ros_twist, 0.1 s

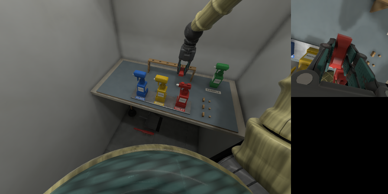R 662 -383 203, 1 -1 -100, -52 -85 0, 28. Camera 126 -16 643, 63 -15 -76, -22 -97 0

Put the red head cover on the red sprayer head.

twist: {linear: {x: -0.131, y: 0.040, z: 0.069}, angular: {x: -0.02, y: -0.04, z: -1.70}}
gripper: {position: 0.000}
